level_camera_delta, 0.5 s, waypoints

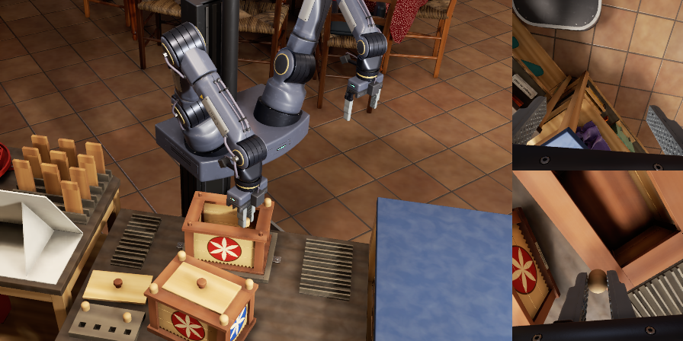R 22 1145 1246, 0 100 0, 63 0 77, 20. L 373 1069 1684, 0 100 0, 77 0 64, 110. Base. Camera 1350, 3 62 79, 100 -4 0

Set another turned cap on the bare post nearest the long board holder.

R542520499500500499480 L500500500 B500500500
